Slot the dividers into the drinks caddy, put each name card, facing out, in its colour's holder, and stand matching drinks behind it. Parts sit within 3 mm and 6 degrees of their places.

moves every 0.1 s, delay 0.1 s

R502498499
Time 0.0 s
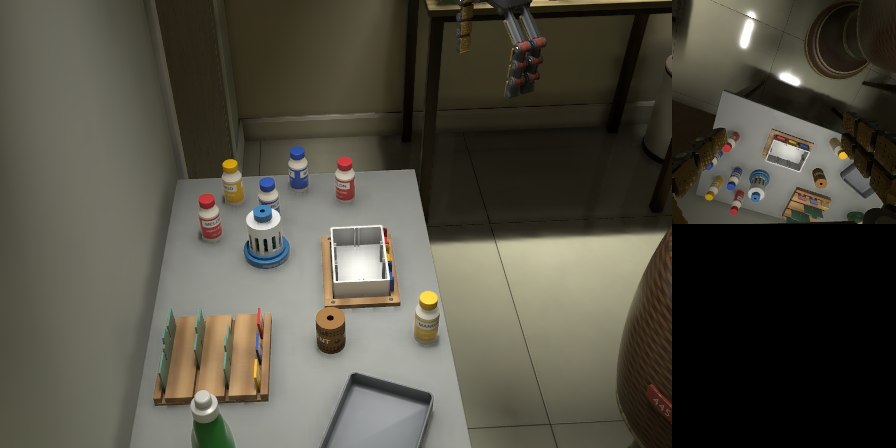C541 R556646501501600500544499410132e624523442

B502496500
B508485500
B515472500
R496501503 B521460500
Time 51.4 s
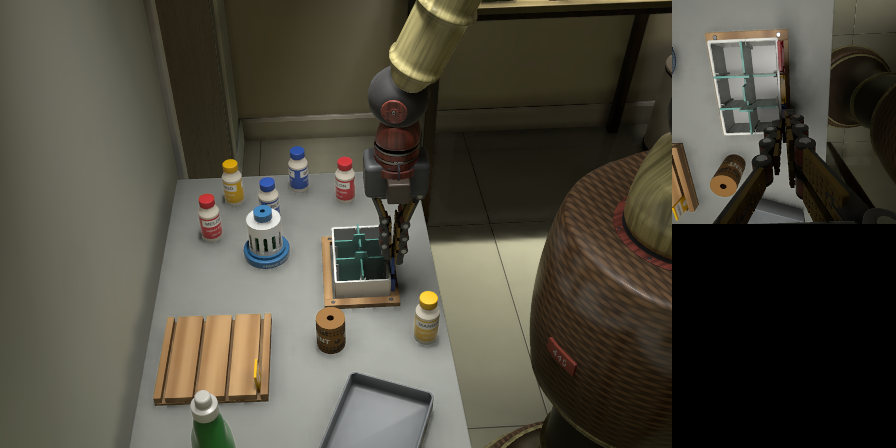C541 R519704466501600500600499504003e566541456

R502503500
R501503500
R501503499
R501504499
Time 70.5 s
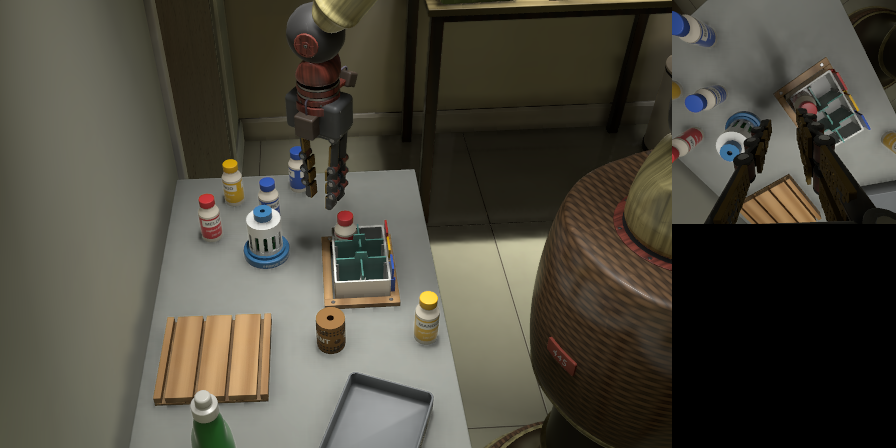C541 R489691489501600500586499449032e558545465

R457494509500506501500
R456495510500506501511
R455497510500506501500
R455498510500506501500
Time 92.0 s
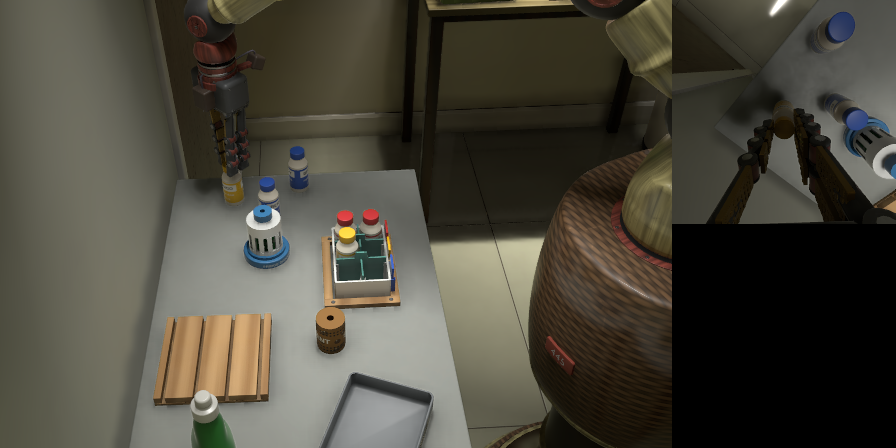C541 R449702525500600500573500432025e531577486

hold
R501489500
R501480500
R502470499
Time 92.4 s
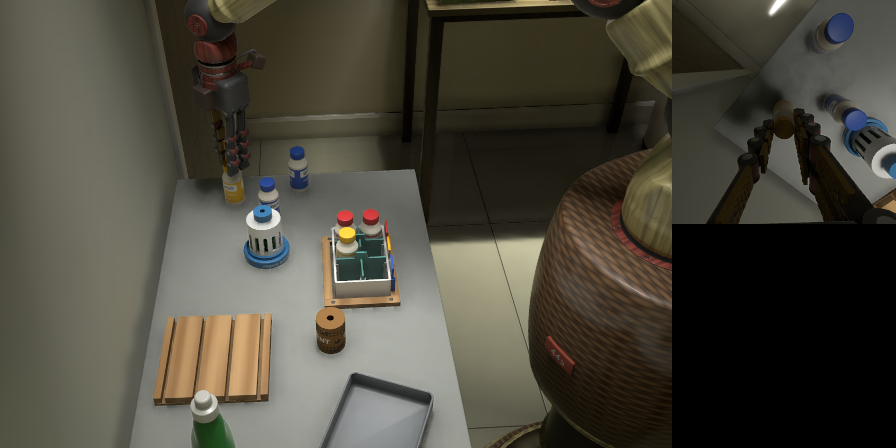C541 R449701525500600500573500432025e531577486

R505465497
R508461494
R514463490
R523467483
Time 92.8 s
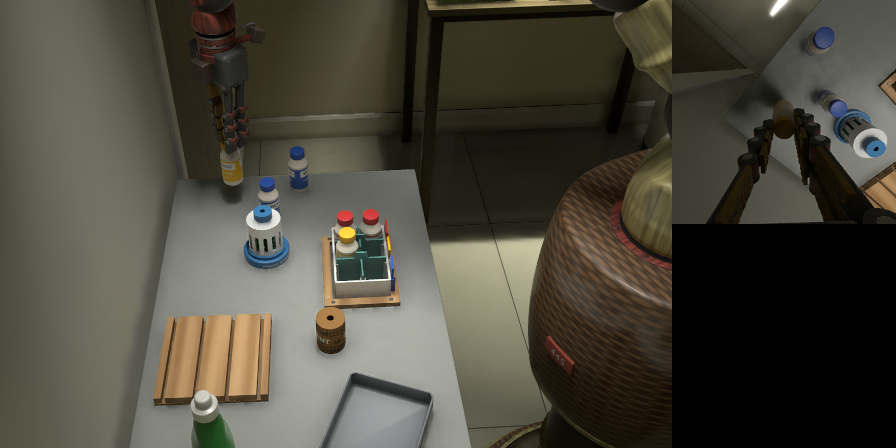C541 R451685524500600500573500432025e537565482

R530472477
R537479472
R542486469
R544489467
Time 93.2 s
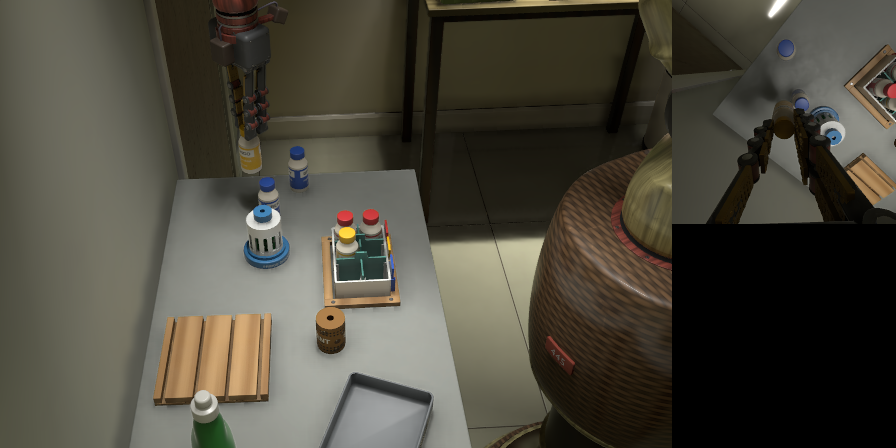C541 R462676515499600501573501432025e547553477

R544491466
R544492466
R545491466
R545491466
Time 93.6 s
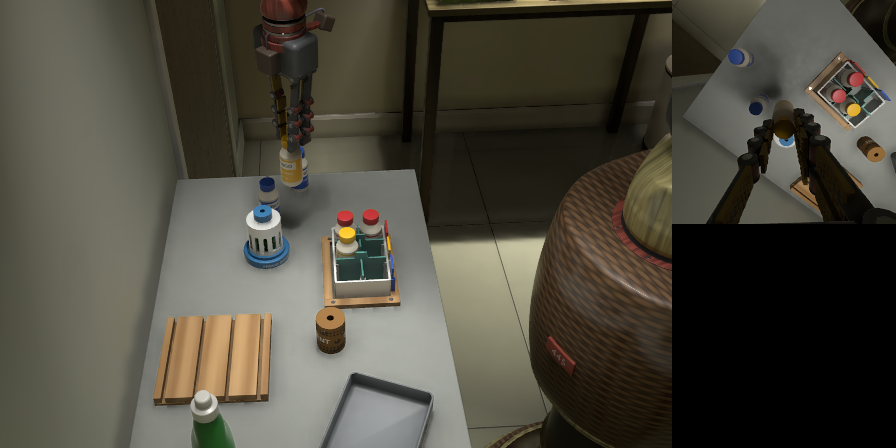C541 R484672498499600501573501432025e565538465

R545492467
R543494468
R540498469
R534506473
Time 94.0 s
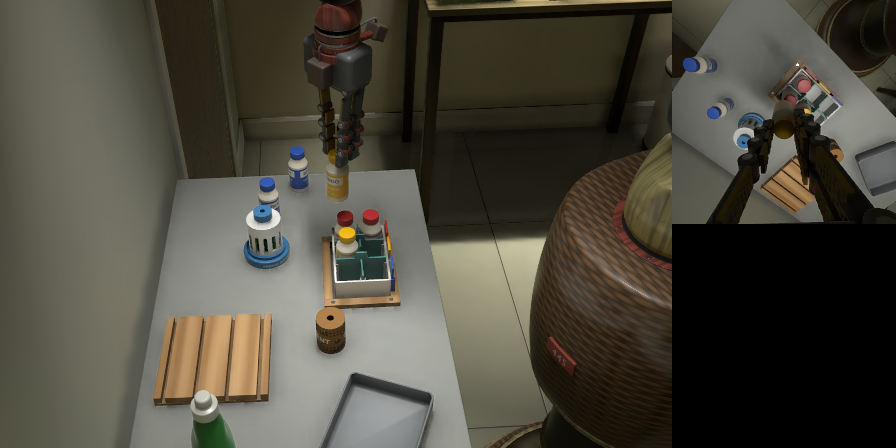C541 R500669486499600501573501432025e576532459

R528514479
R517522488
R506525495
R502524499
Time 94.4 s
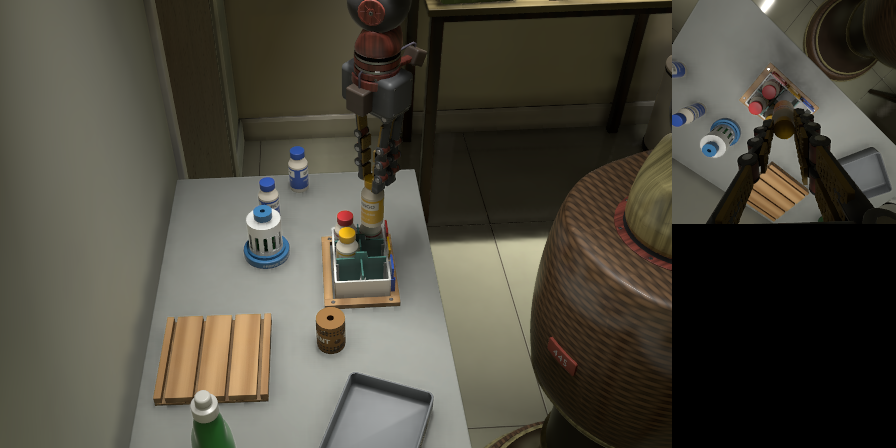C541 R512675477500600500573500432025e582531455

R501518500
R502509500
hold
hold
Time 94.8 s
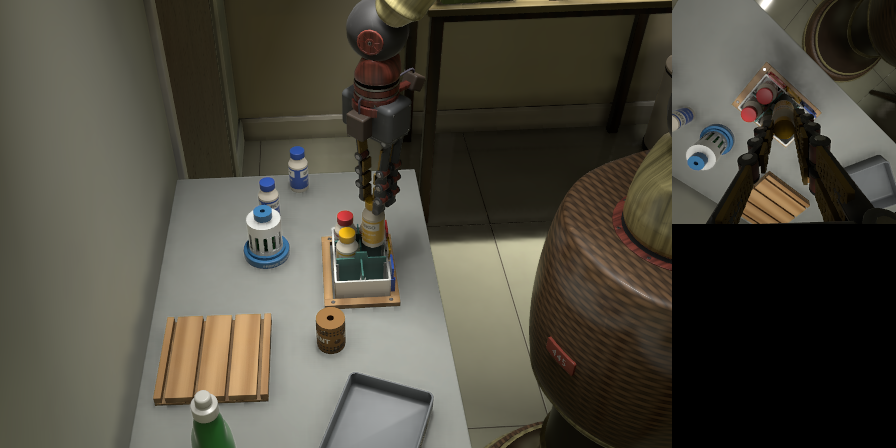C541 R512684477500600500573500432025e576534457

hold
R501504500
R501510499
R501513499
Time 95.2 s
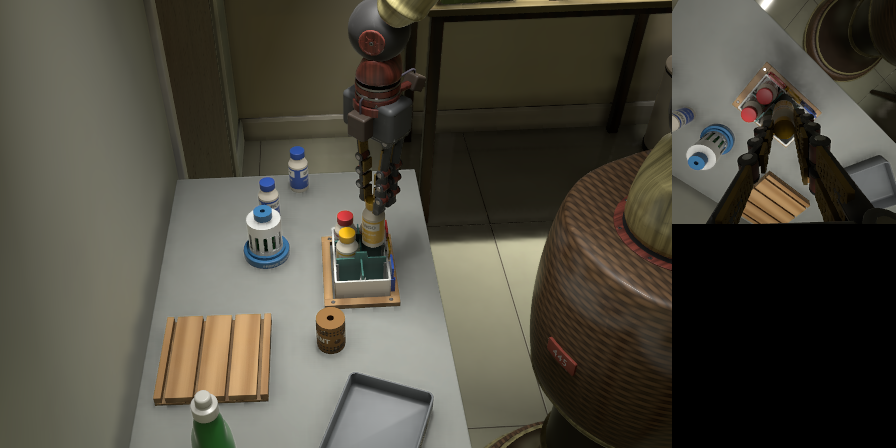C541 R512685477500600500573500432025e576534457

R501514500
R502517500
R501520500
R501520499
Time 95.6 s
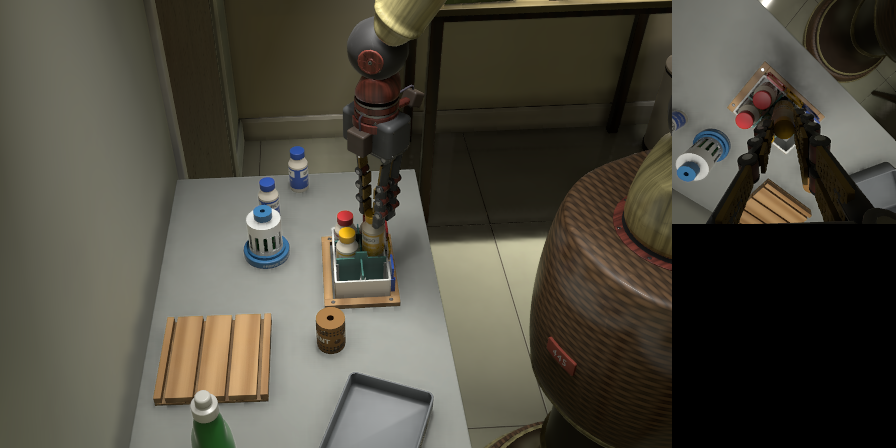C541 R512692476500600500573500432025e571538459

R501517499
R502512499
R502506500500500500510
R502502500500500500506
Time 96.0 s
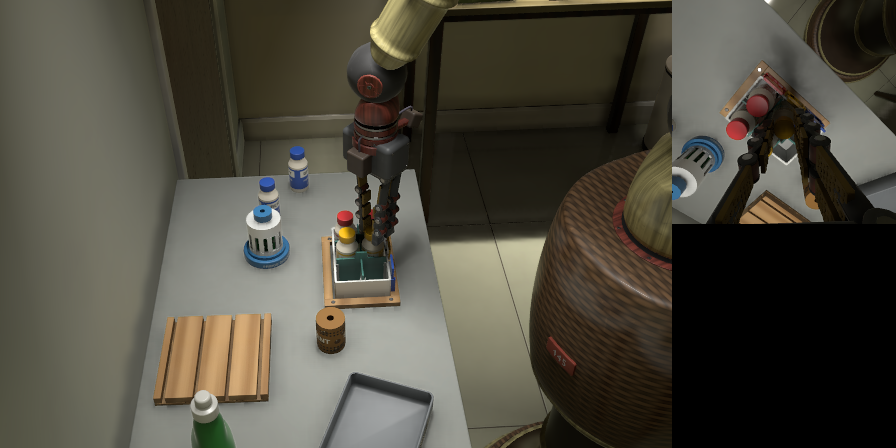C541 R512700476500600500573500432025e565542460

hold
hold
hold
hold
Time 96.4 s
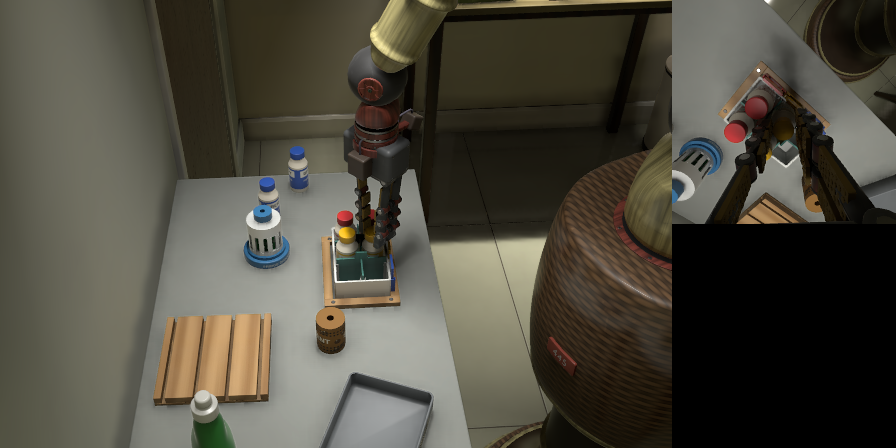C541 R512701476501600500573499432033e564543460

hold
hold
R501491499
R500483500
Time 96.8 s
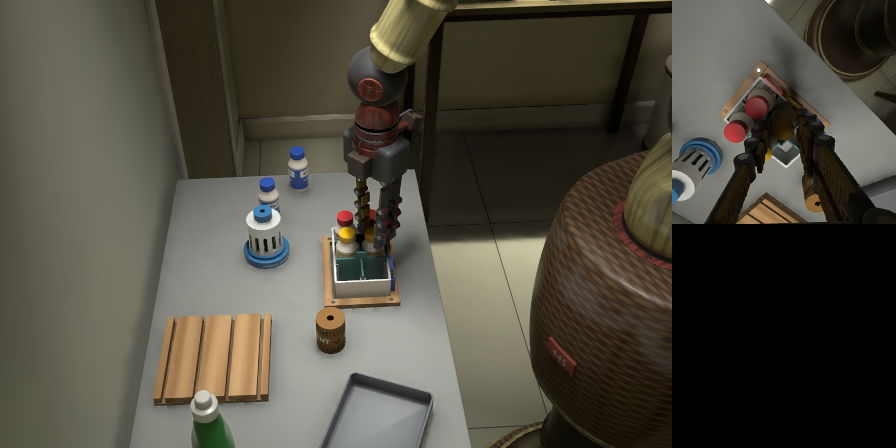C541 R512701476501600500573499432031e565542460

R496478504500499500500
R490479509500498500500
R479484517500496500500
R470490523500495500500
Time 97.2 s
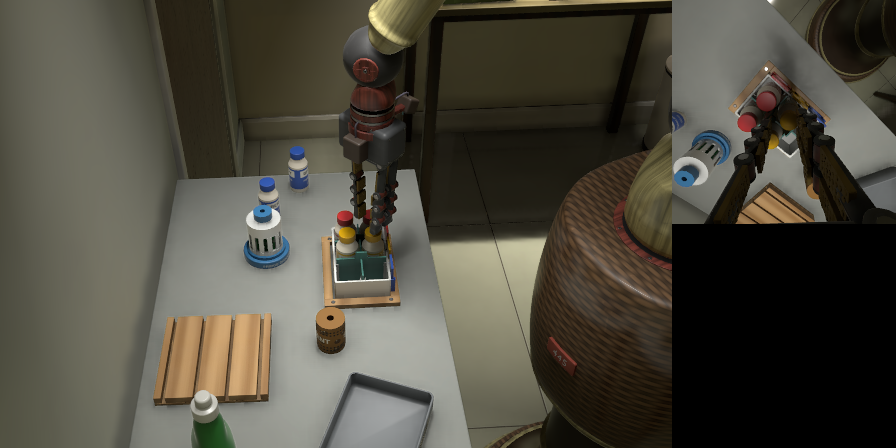C541 R510694478500600500574500433031e568539460

R465494527500494500500
R463496528500494500500
R462497529501494501500
R462498530501493501511
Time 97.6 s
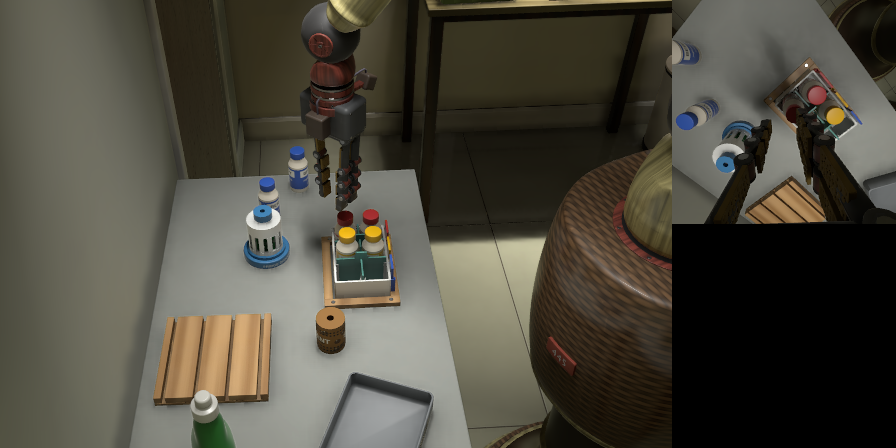C541 R494691490501600499580499439031e560544466

R463499529500493501500
R464500528500494501500
R467502526501495501500
R470503523501495501500
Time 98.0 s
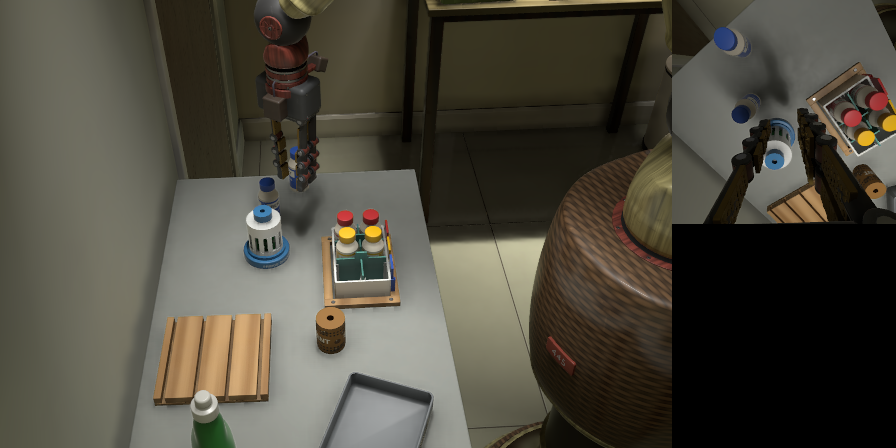C541 R477692503501600499585499448038e550552473

R479504517501496501500
R487504511501497501500
R495502504
hold
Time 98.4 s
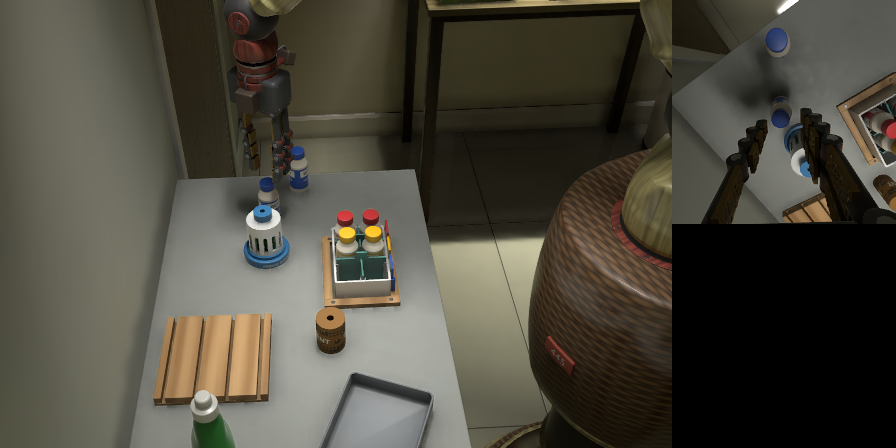C541 R467694511501600500588499453042e543560477

hold
hold
R501506500500500500494
R502513501
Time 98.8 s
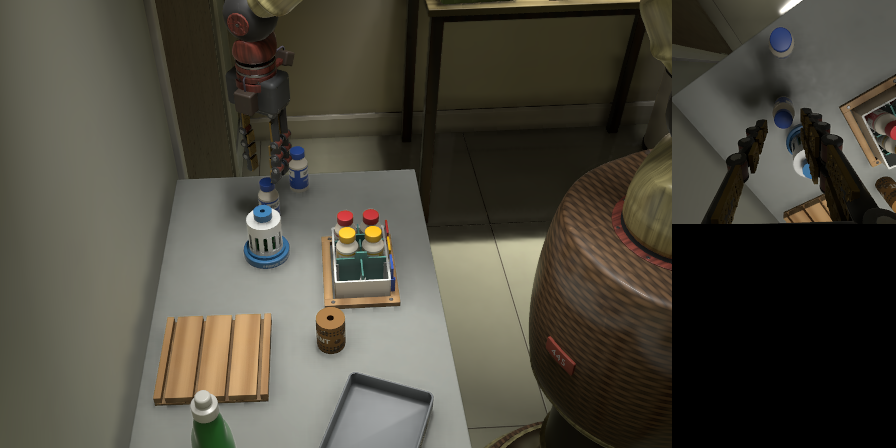C541 R467694511500600500588500453042e542560477

R502516500
R502513500
R502507499
hold
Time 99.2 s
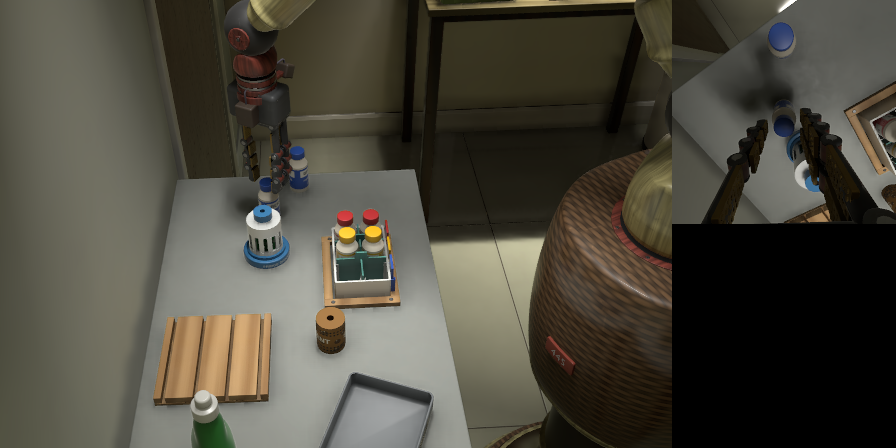C541 R467701511501600500588499453039e540564479

hold
R502498500500500501485
hold
hold
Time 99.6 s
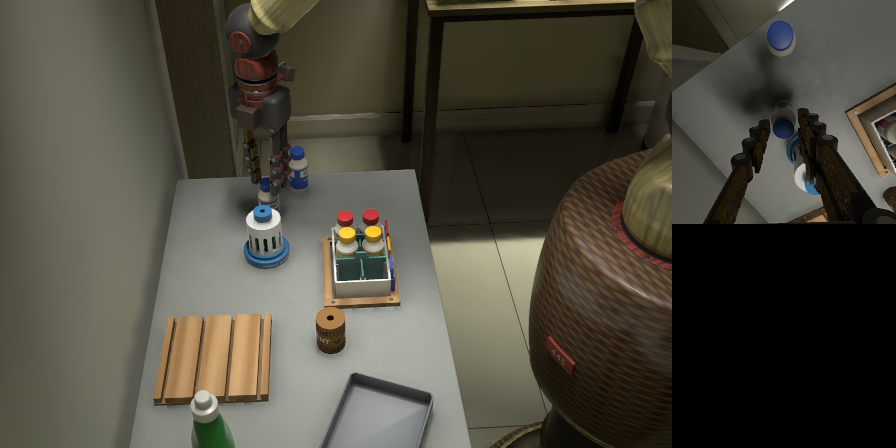C541 R467702512500600500588500453030e540564479

R501498499
hold
R501498499500500500495
hold
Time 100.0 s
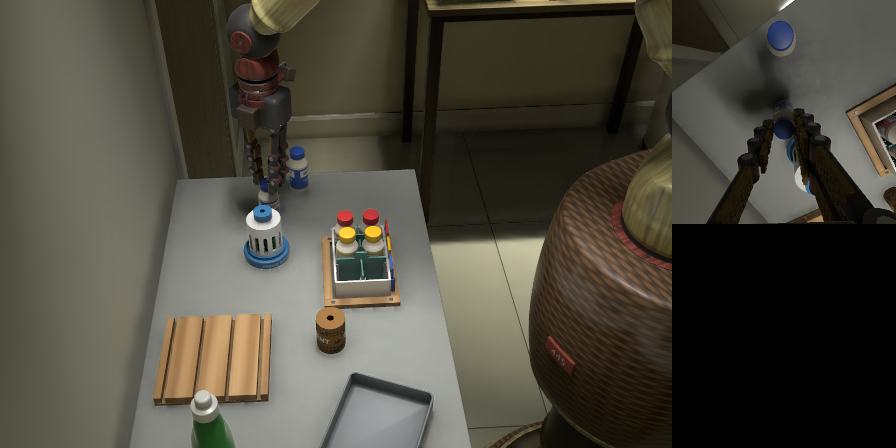C541 R467702511500600500588500453025e540564479

hold
R502489500
R502480500
R502470499
R504466496500501500500
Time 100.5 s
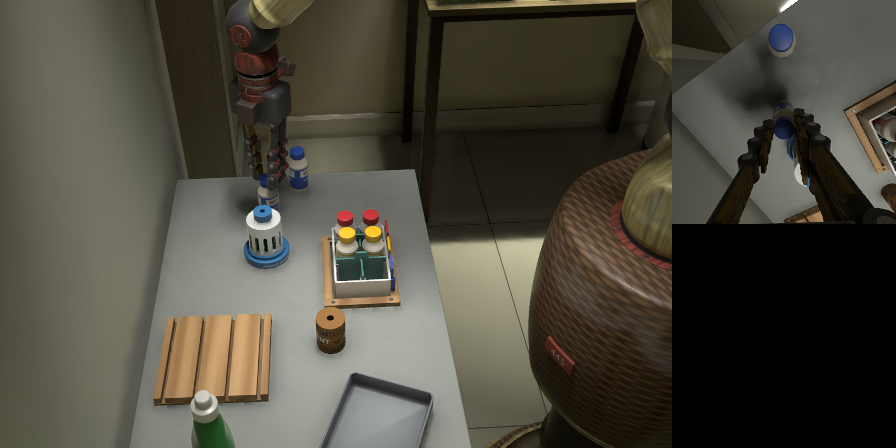C541 R467697511500600500588500453025e543560478

R507463491500502500500
R513465484500502499500
R519469476500504499500
R523474470500505500500
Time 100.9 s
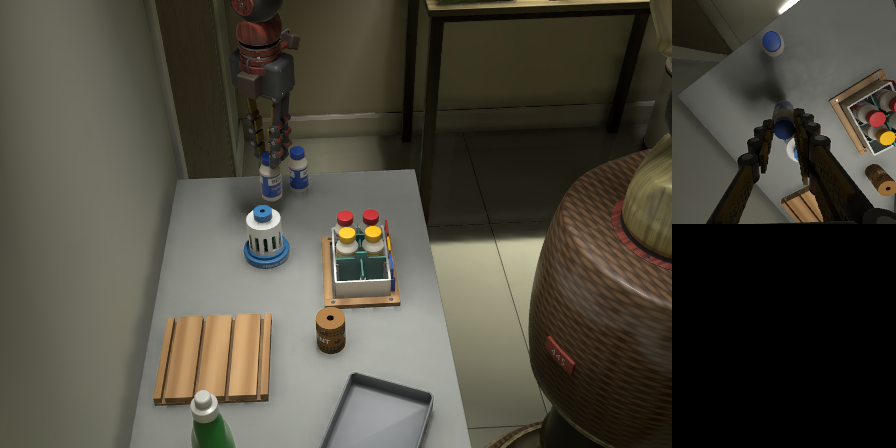C541 R470684508500600500587500451025e549552474

R528480465499505500500
R531484461499506499500
R533489459499507499500
R533492458499507499500
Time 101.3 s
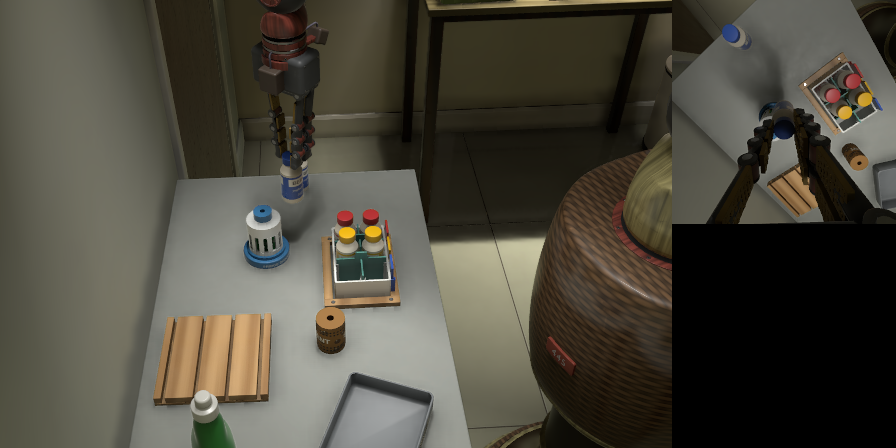C541 R481675493500600500583500444025e560541465

R533495459499507499500
R531497460500506499500
R528500464499506500500
R525505469499505500500
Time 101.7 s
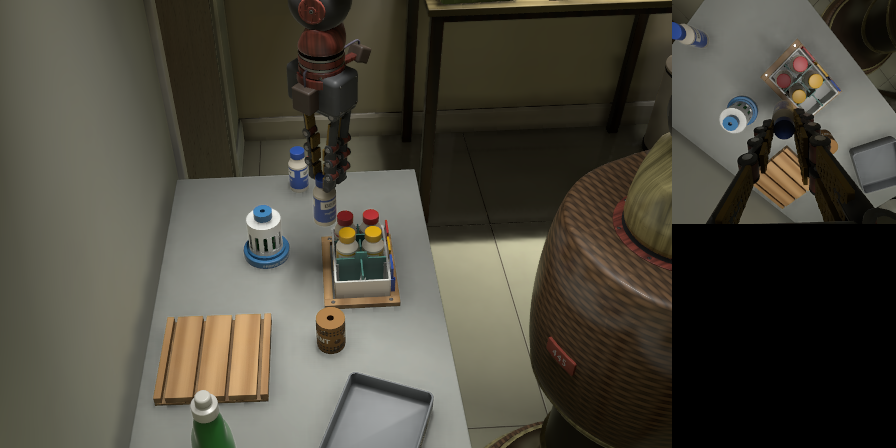C541 R494673475500600501577501436025e571534456

R517513480499503499500
R508520489
R503521496499501500500
R501517500
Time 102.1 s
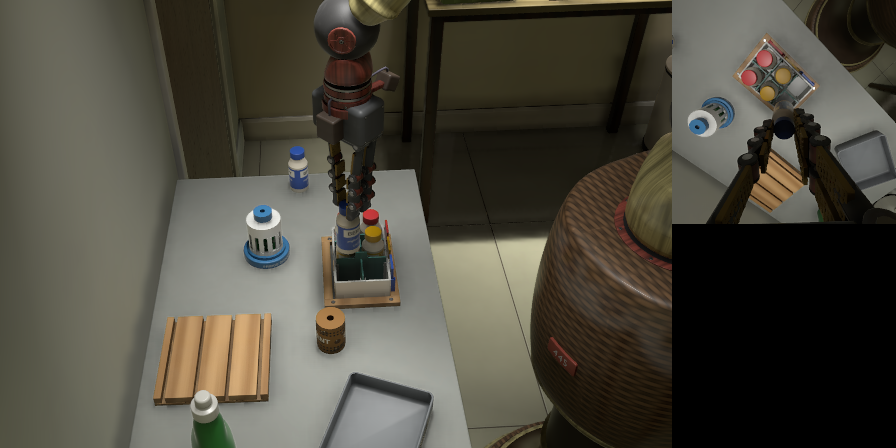C541 R502679465501600500573499432025e573534452

R502509500
hold
hold
hold
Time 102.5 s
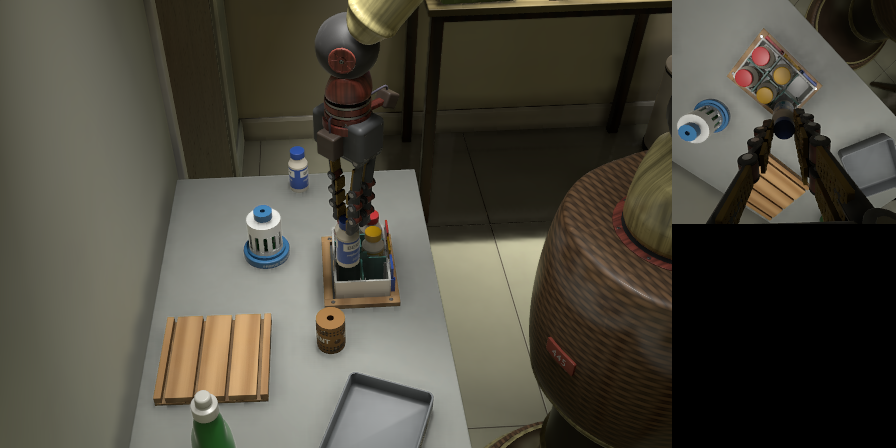C541 R502684465500600500573499432025e570536453

R501503500
R501509500501500499500
R501514500
R501515500
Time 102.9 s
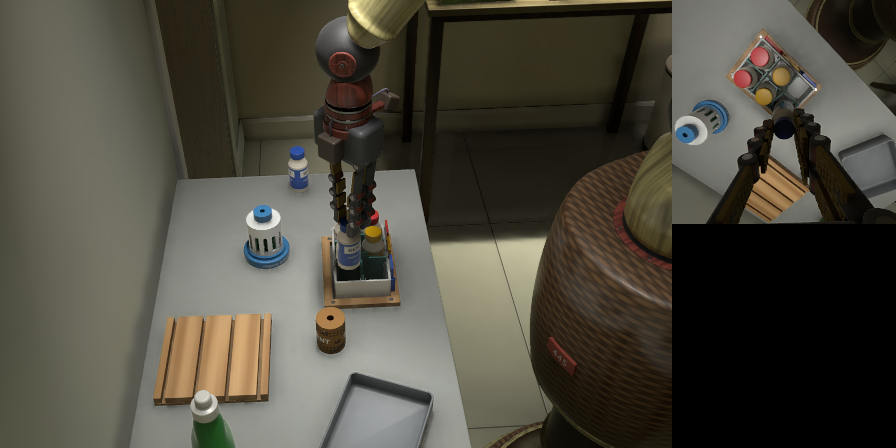C541 R502686465501600500573499432025e569537453

R502518500
R502519500
R502519499
R501516499
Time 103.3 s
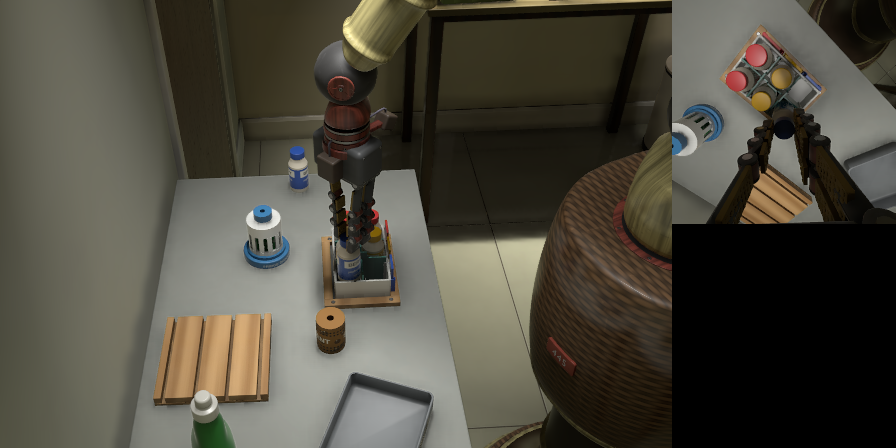C541 R502695466502600500573499432025e563541454

R501512500
R502507500500499501510
R502502500500499501506
R502500499500500500500
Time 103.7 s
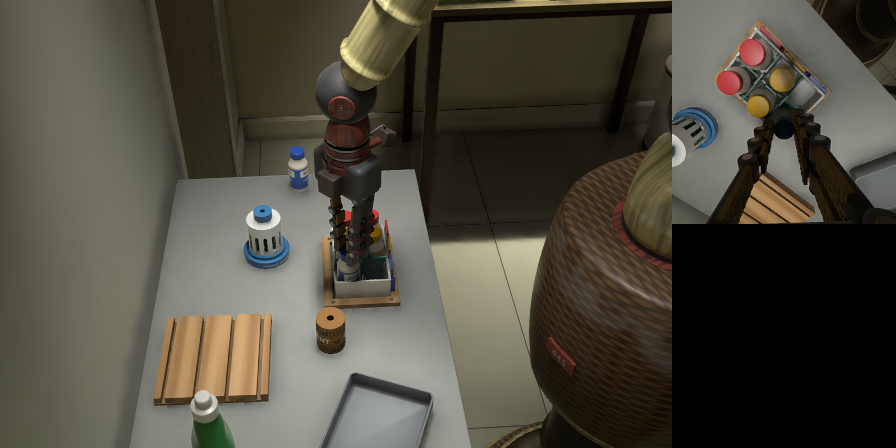C541 R502701466501600501573500432025e560545455

hold
hold
hold
hold
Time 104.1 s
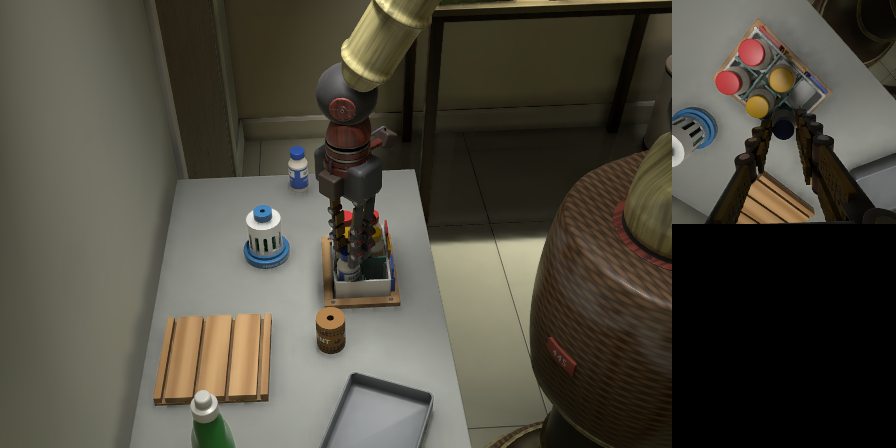C541 R502701465501600501573500432032e559545455

hold
hold
hold
R501490500
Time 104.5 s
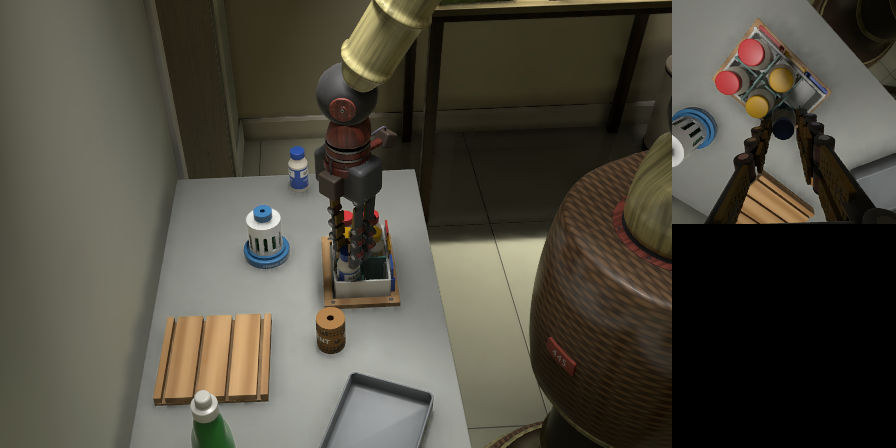C541 R502701465501600500573500432031e559545455

R501482501
R499478508
R496480518
R491485530
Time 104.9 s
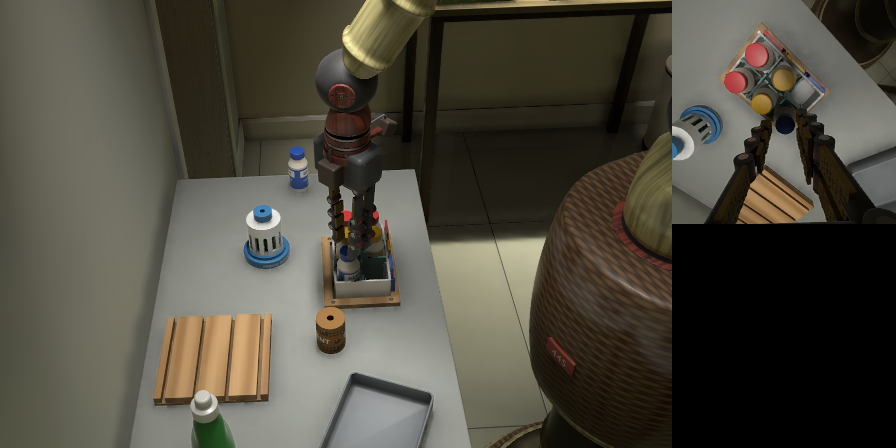C541 R501696467501600501573500432031e563542455

R487491539
R486495544
R486496546
R486497548
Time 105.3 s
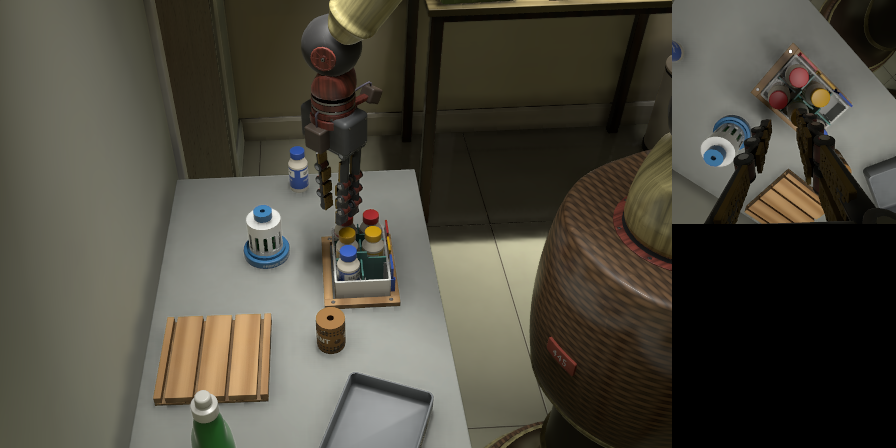C541 R496691483501600500573499432031e561543462

R485498549501500501511
R484498550
R485499550
R486500547
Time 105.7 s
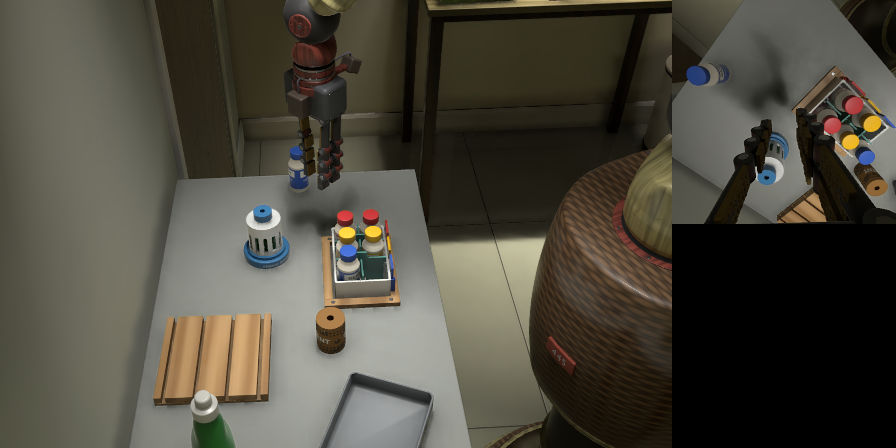C541 R489691505501600499574499432031e556548473

R486500545
R487502542
R488502538
R492504528
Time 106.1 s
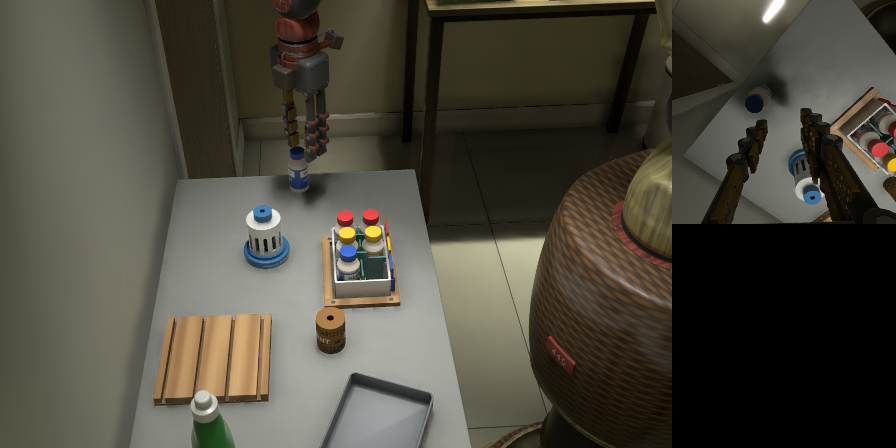C541 R482692525501600499574499432042e551555484

R495504518
R499503508
hold
hold
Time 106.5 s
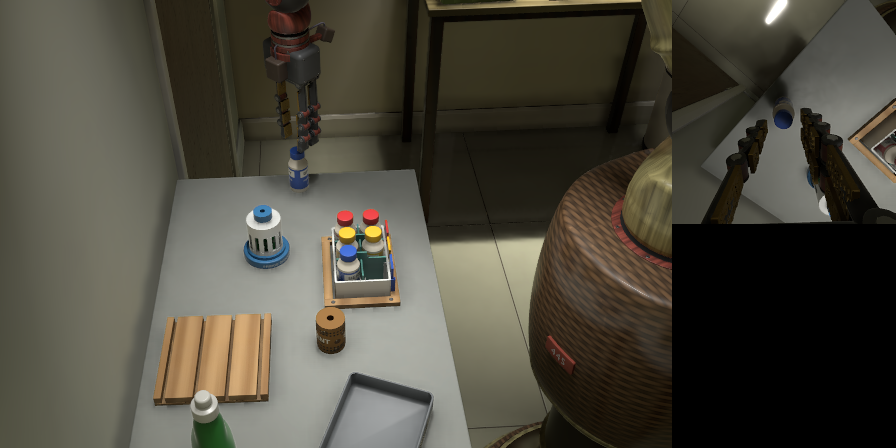C541 R479695534501600500573499432042e549560489

R501498499
R501500500500500500494
R501506500
R502512500
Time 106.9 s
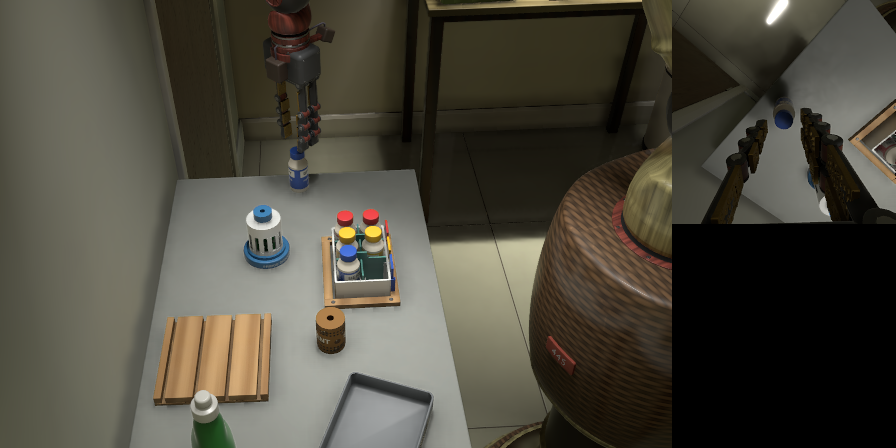C541 R479695534501600500573500432042e549560489

R502514499
R502513499
R501507499
hold
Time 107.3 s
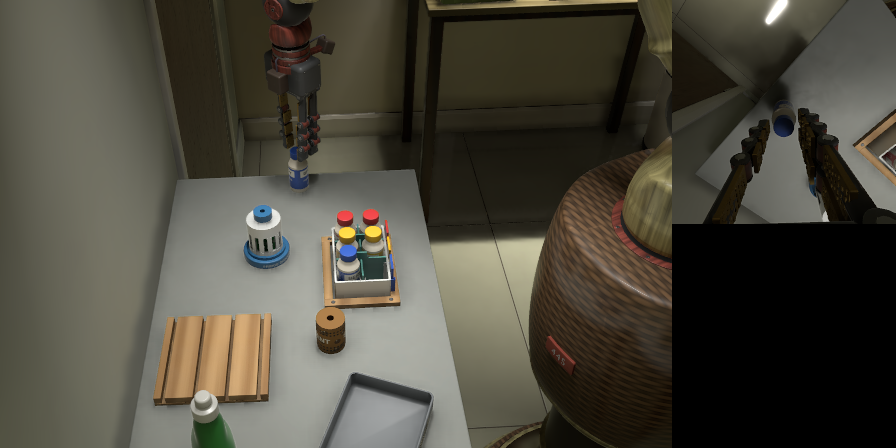C541 R480702534501600500573499432036e546564490

R501497500
R502497500500500500485
hold
hold
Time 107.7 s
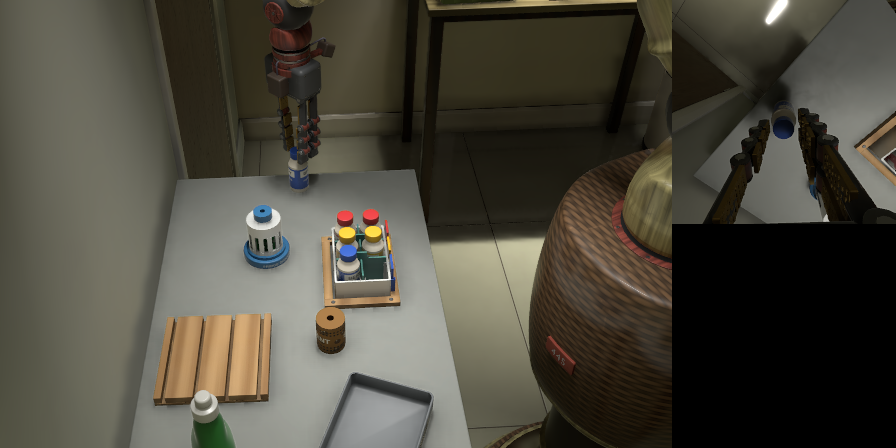C541 R479702534501600500573499432036e547564490

hold
hold
hold
hold
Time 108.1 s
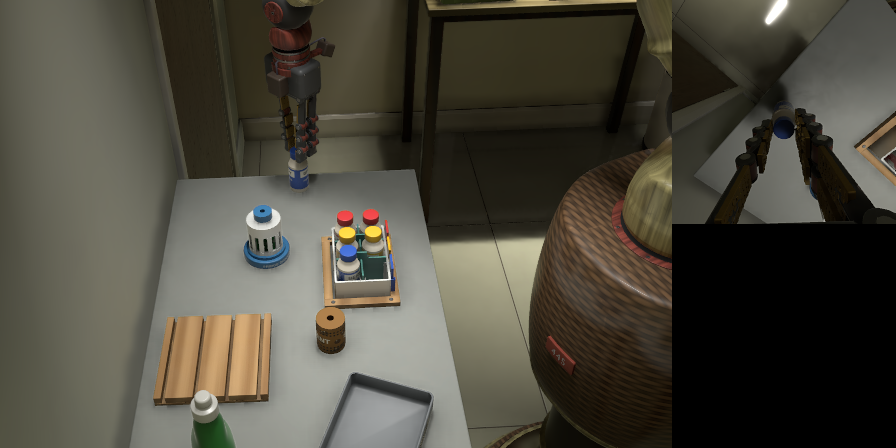C541 R479702534501600500573499432026e547564490

hold
R501498499500500501494
hold
hold
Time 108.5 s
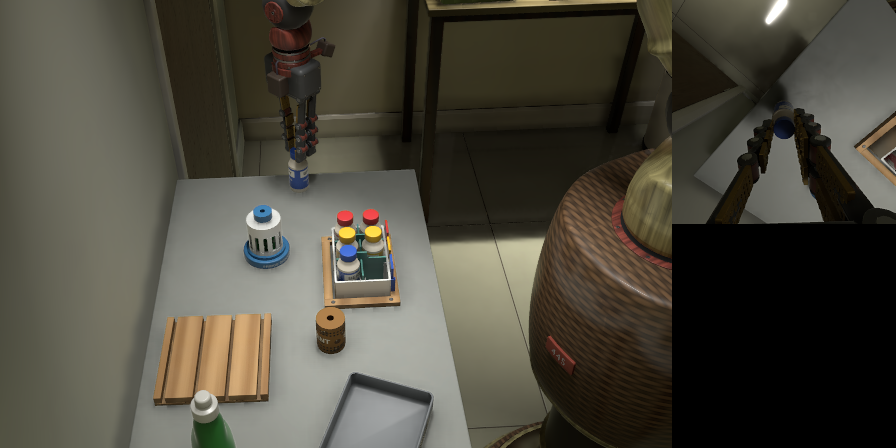C541 R479702534501600500573500432026e547564490

hold
hold
hold
R502490500
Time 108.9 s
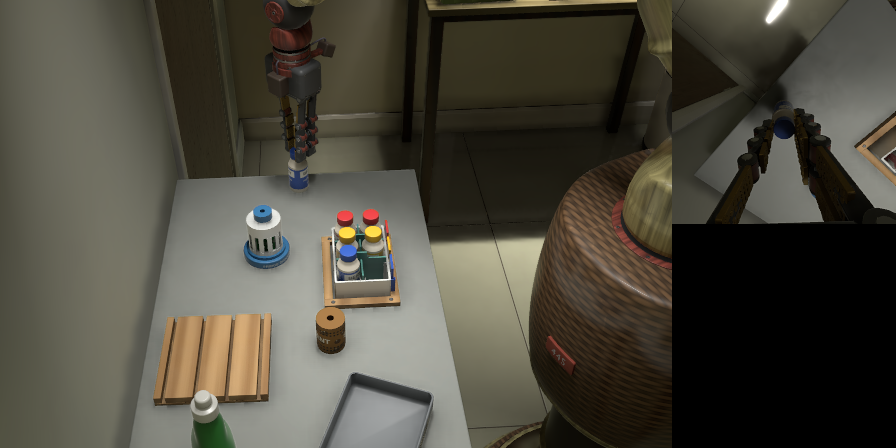C541 R479702534500600500573500432026e547564490

R502482499
R502472498
R504468494
R508467486
